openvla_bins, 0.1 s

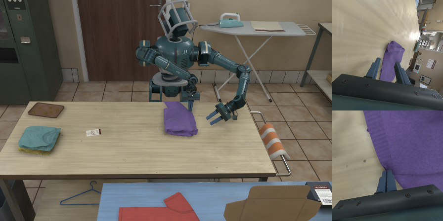R 161 -9 2002, -3 91 41, -100 -1 -6, 2. L 268 61 1818, -82 55 16, -55 -66 -51, 40. Base. Camera 2050, 3 -80 -59

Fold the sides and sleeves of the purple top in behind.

128 125 125 128 128 128 3 128 128 128 128 128 128 93 128 128 128
